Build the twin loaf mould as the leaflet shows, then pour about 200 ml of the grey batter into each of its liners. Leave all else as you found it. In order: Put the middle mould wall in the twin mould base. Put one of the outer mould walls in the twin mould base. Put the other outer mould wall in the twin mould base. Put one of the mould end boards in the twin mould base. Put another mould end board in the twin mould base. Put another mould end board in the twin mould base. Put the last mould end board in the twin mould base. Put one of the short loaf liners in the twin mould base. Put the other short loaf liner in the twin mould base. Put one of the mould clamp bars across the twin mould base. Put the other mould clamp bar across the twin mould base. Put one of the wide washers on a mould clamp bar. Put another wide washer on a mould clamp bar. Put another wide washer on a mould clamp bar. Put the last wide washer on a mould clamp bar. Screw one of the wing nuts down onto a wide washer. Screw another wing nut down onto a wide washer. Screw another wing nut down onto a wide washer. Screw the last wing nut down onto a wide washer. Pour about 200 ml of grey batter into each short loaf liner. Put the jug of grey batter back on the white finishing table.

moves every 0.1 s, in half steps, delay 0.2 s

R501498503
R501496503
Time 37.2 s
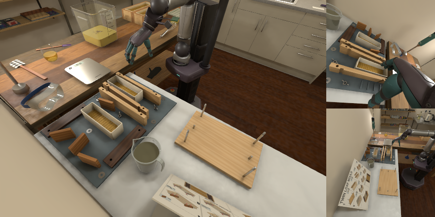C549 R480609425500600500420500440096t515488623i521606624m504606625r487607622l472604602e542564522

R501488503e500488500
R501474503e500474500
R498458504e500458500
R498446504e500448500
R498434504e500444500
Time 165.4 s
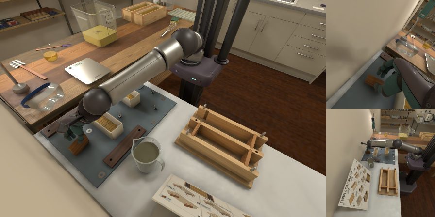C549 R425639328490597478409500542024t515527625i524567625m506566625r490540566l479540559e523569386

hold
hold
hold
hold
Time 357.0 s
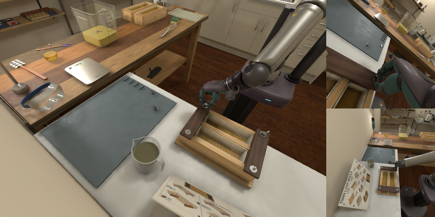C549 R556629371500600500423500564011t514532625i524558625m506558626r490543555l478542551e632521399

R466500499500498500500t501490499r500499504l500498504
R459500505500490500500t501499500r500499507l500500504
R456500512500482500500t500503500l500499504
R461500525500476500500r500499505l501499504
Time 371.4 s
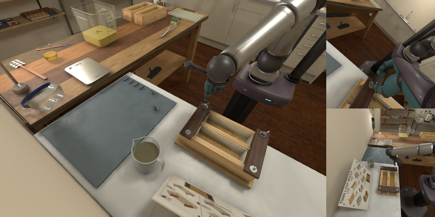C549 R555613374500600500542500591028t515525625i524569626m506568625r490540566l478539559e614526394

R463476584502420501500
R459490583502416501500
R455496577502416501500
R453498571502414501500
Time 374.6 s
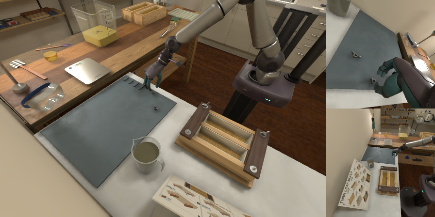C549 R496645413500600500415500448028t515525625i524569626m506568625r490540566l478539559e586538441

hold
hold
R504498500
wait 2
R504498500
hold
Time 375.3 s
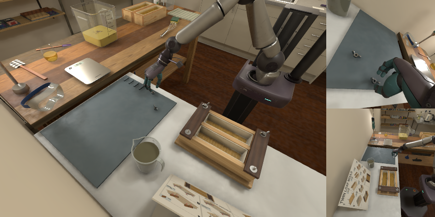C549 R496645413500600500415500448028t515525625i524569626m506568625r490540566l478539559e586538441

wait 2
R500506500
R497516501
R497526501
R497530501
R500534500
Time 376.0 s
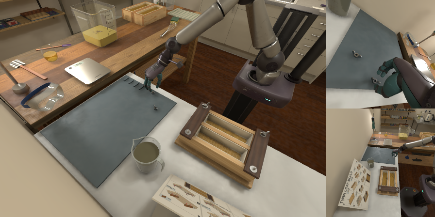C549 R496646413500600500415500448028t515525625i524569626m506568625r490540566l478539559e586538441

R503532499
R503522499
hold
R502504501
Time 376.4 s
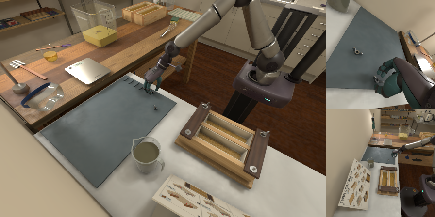C549 R496651413500600500415500448028t515525625i524569626m506568625r490540566l478539559e583542443

hold
hold
Rt500506500i500494500m500495500
hold
Rt500506500i500494500m500494500
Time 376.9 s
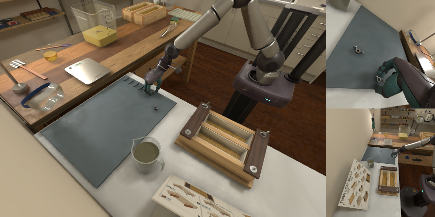C549 R496653413500600500414500448028t515525625i524569626m506568625r490540566l478539559e582542443

Rt500505500i500494500m500494500
Rt500506500i500494500m500494500
Rt500506500i500494500m500494500
Rt500507500i500494500m500494500
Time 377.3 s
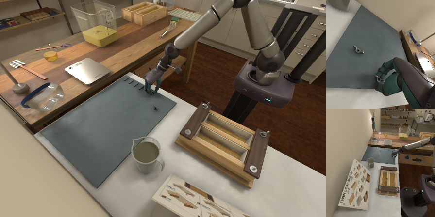C549 R496653413500600500414500448014t515531625i524560626m506560626r490540566l478539559e582542443

Rt500505498i499498499m500498499
Rt501511496i498496498m500497497r500500498l501500499
Rt501516494i498494497m499494496r500500497l501500497
Rt501516495i499492497r500500497
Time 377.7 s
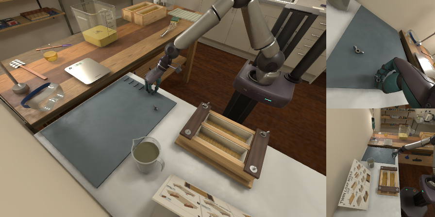C549 R496652413500600500414500448009t515533625i524557626m507557626r490540566l478539559e582542443

R503496499r500500497l501500497
R503490499t501514495i498492497r500500497
R502482501r500500497l501501498
R502474501t501510497i498494498m500496498r500500497l500500498
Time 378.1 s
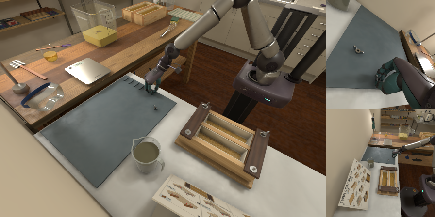C549 R496653413500600500414500448006t515535624i525557626m506557625r490540562l479539556e582542443

R502468501l500500498
R502468501r500501497l500500498
R502476501t500510497l500501498
hold
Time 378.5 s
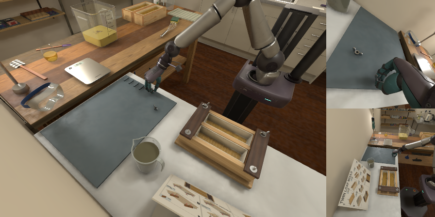C549 R496649413500600500414500448007t515535624i524557626m506557625r490540559l479539553e584540442

hold
R503496499r499501499l500501499
hold
hold
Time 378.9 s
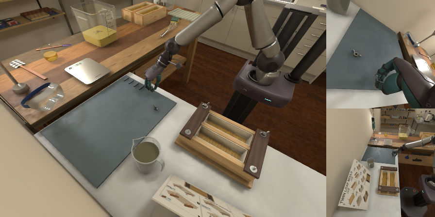C549 R496647413500600500414500448007t515535624i524557626m506557625r490541557l479540551e585539441

R504466500r500502499l500501500
R505434498
R512396488500498500500
R523376475500494500500
R542378450500488500500
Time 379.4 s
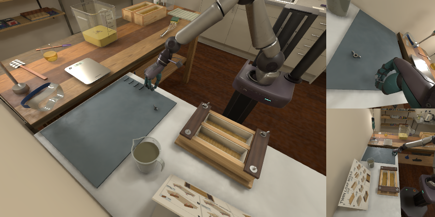C549 R496643413500600500414500448007t515535624i524557626m506557625r490543556l478542551e587537440

R560392430500482500500
R577424409501478498500
R587452395501474498500
R593476385501472498500
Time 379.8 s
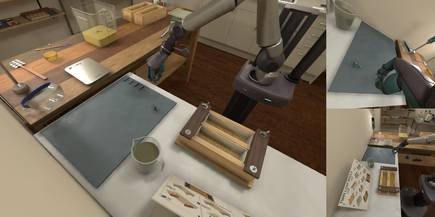C549 R502623405500600500418500443007t515535624i524557626m506557625r490543556l478542551e600527433

R595488381500470500500
R597496382500470500500
R597498382500470500500
R599498381500472500500
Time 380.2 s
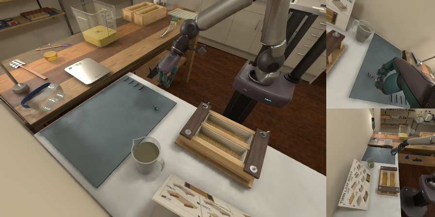C549 R516619387500600500428500431007t515535624i524557626m506557625r490543556l478542551e608523429

R598498380498472499500
R597500382498472499500
R597500382498470499500
R597500382500470500500
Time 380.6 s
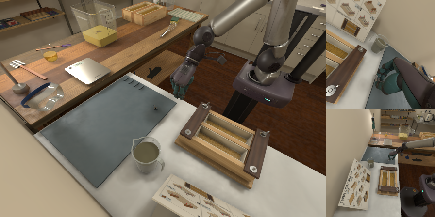C549 R529619370500600500438500422007t515535624i524557626m506557625r490543556l478542551e612522426

R597498382500470500500
R597498382500470500500
R597498382500470500500
R598498380498470499500
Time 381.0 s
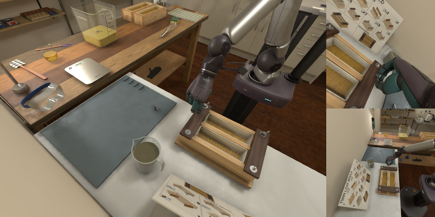C549 R546619349500600500453500412007t515535624i524557626m506557625r490543556l478542551e615521421

R597498382498472499500
R597498382498472499500
R599498383500472500500
R597498382500470500500
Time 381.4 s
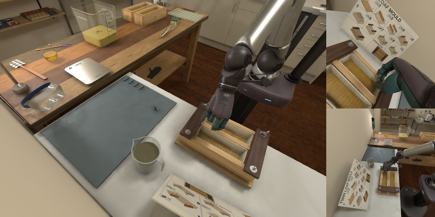C549 R561619331500600500467500406007t515535624i524557626m506557625r490543556l478542551e614521415

R596500384500470500500
R591504391498472499500t499510497i499493497m500497499
R583510400498476499500
R563524427498482499500
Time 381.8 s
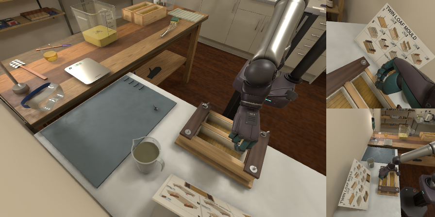C549 R576619312500600501483501402007t515535624i524557626m506557625r490543556l478542551e611524407

R541536454
R519532480
Rt502510497m500495498
hold
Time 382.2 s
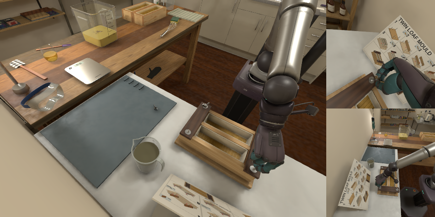C549 R585623300500600500492500400007t513535624i524556625m506558626r490543556l478542551e609526399

hold
hold
hold
hold
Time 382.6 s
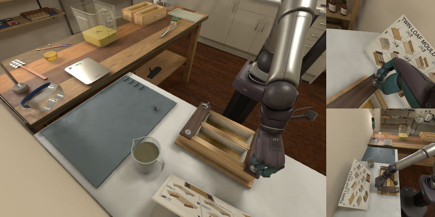C549 R586625300500600500492500400007t514535624i524557625m506557625r490543556l478542551e608527399

hold
R498498504
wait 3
R498502504
R498504504499498502500
R498508504
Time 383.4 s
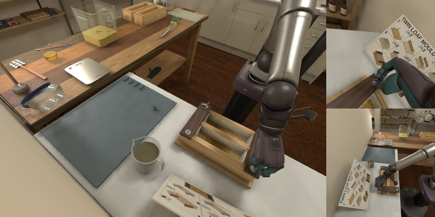C549 R585625300500600500492500400007t514535624i524557625m506557625r490543556l478542551e608527399

R501508503
R501508503500500500500
R501506503t503510497
R499506502
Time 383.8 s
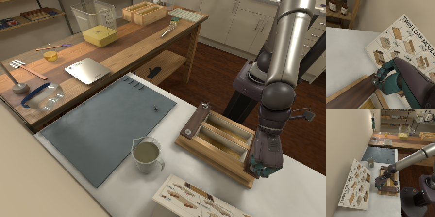C549 R585626300500600500493500400007t514535624i524557625m506557625r490543556l478542551e607527399

R499506502
hold
hold
Rt501511497
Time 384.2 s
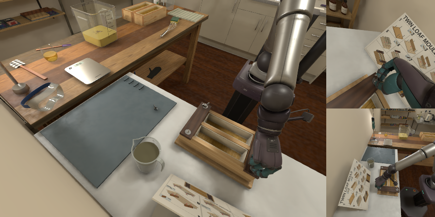C549 R585628300500600500493500400007t516534625i524557625m506557625r490543556l478542551e607528398

hold
Rt501512496i498493498
hold
hold
R501502503
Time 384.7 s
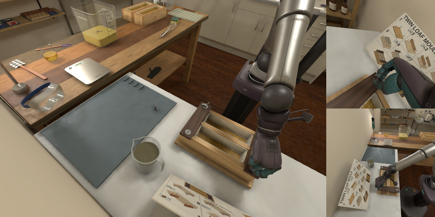C549 R585628300500600500493500400007t515535624i524557626m506557625r490543556l478542551e607528398

R501504503
R501506503
R499508502500504500500
R501508503500526500500t500511497
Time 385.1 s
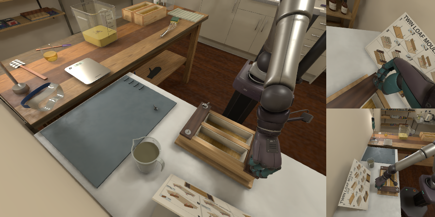C549 R585628300500600500493500400007t515535624i524557626m506557625r490543556l478542551e607528398

R501504503500550500500
R499502502500570500500t500512496i498492497e605480457
R499500502500580500500t502514496m500495498e618486452
R499500502500586500500t503515495e618494450
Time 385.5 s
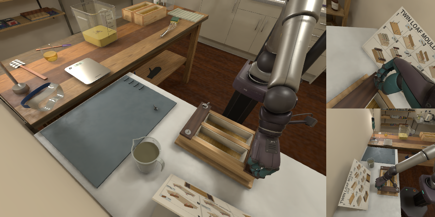C549 R586629300500600501473501404007t514534624i524556625m506557625r490543556l478542551e615526394

R498500504499588502500
R498498504499580502500
R498498504498556504500e573510465
hold
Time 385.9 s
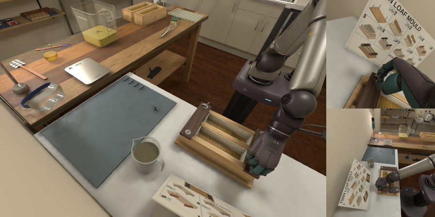C549 R586629300501600501434501425007t514535624i523556625m506557625r490543556l478542551e633525386

R497498503499514502500
hold
hold
hold
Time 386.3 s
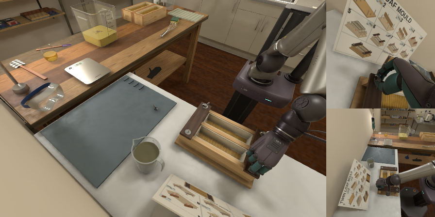C549 R586629300500600500425500434007t514535624i523556625m506557625r490543556l478542551e638526384

R497496501t502509497i499495498m500496498
R496494500t500502500i500499500m500499500
R496494500t500499500i500502500m500502500
R494494498t500497500i500504500m500504500
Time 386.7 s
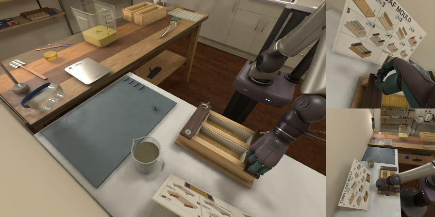C549 R585629300500600500424500435008t514533625i523556625m506557625r490543556l478542551e638526384

R499496493t500494499i500509500m500509500r500499501l500499501
R502498484t501486499i500515500m500515500r500499502
R502498475t502486499r500498506l501498505
R499498467500498500500t501493500r500499504l501499503
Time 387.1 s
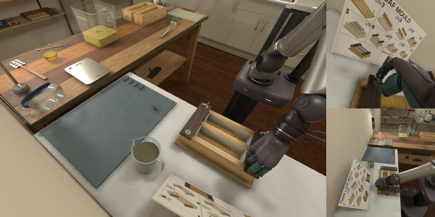C549 R585629299500600500424500435021t514527625i523563625m506563625r490543556l478541551e637526384

R490498461500490500500t500501500r500499506l501499506
R481500462500482500500r500499505
R472500469500476500500l500499504
R464500483498472499500r500500502
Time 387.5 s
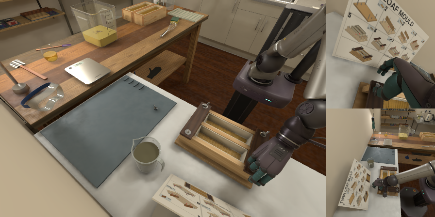C549 R584628293500600500426500433039t515519624i523573625m506573625r490541563l479539557e636528381

R460498498498472499500t501504500
R461498516498470499500t500505500
R472498532497470501500t499506500
R484498543497470501500t497505499
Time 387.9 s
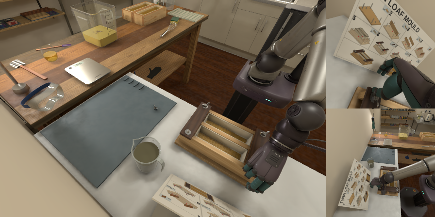C549 R579629290500600501438501422040t518518625i523573625m506573625r490540566l478539560e625529381

R504498547499470502500t495503499
R522500546500470500500t494499500
R538500533500470500500t495496500
R550500521500470500500t497494501
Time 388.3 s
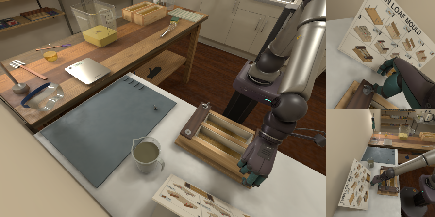C549 R578629296500600500451500413031t515527623i523573625m506573625r490540566l478539560e619527389

R554500501500470500500t499493501
R550500484500470500500t501494501
R539500469500470500500t503495501
R526498459500470500500t505497500
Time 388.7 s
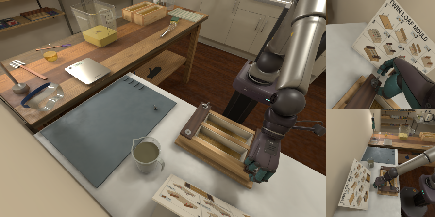C549 R585629297499600500466500406037t510521624i523573625m506573625r490540566l478539560e616526393

R510500456501470498500t506499500
R492498458498470499500t506502500
R474498468498472499500t505505500
R465498481498472499500t503507500
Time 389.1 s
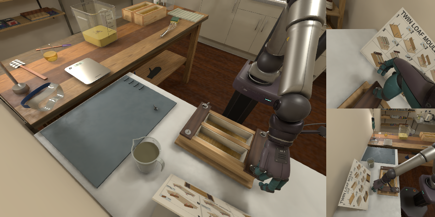C549 R588629292499600501480501402044t513514625i523573625m506573625r490540566l478539560e611529392

R459498500498472499500t501509499
R460498518498470499500t498509499
R468498534498470499500t496507499
R481498546500470500500t494504500
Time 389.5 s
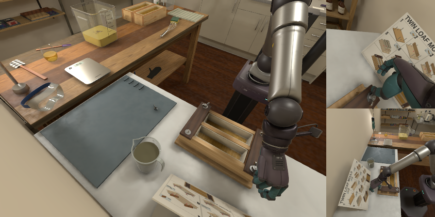C549 R584629289500600500497500400037t521521624i523573625m506573625r490540566l478539560e597535393

R498500551500470500500t492500500
R518502551500470500500t493496501
R535502541500470500500t495493501
R547502528500470500500t498491501
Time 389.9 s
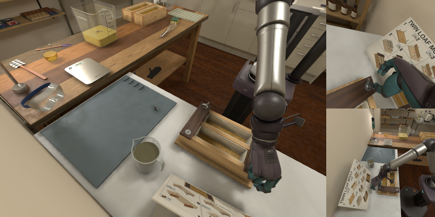C549 R582629295500600500513500401029t514529623i523573625m506573625r490540566l478539560e590537400

R553502509500470500500t501492501
R551502491500470500500t503493501
R541500474500470500500t504496500
R529500462500470500500t506499500
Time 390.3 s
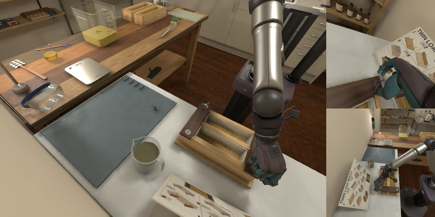C549 R589629298500600500529500404040t510518624i523573625m506573625r490540566l478539560e588538402

R511500459500472500500t506503500
R495500461500472500500t506507500
R478498469500472500500t503509500
R464498483500470500500t499511499
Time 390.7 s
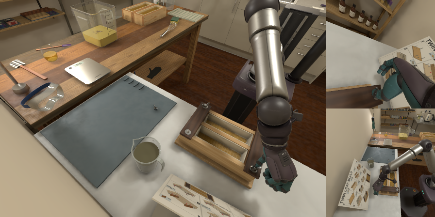C549 R592629293500600500542500409046t517512625i523573625m506573625r490540566l478539560e585542398

R456498501498470499500t495510499
R457500519498470499500t493507499
R464500535500470500500t492503499
R476502546500470500500t492498500
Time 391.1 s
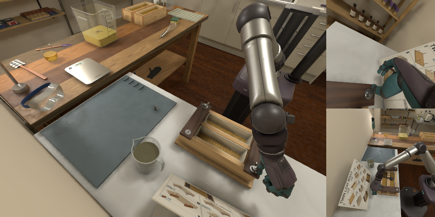C549 R589629290500600500556500417034t521524624i523573625m506573625r490540566l478539560e579549394

R495502552500470500500t495495501
R513500553500472500500t497492501
R532500544500472500500t500492501
R545500532500470500500t502492501
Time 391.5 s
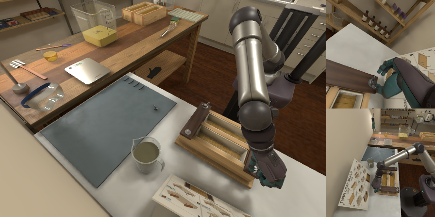C549 R586630297500600500570500429032t511526623i523573625m506573625r490540566l478539560e575553399

R551500513500470500500t504494501
R549500497500470500500t505497501
R540498478500472500500t506501501
R529498467500474500500t506504500
